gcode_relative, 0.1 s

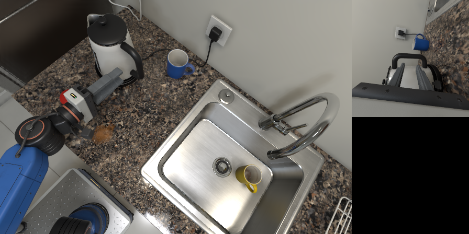R 854 100 1048, 99 0 -14, -14 0 -99, 40. Camera 691 -197 1619, 30 11 -95, 63 -77 11

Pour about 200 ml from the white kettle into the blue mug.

G91 G1 X10.1 Y2.2 Z-2.0
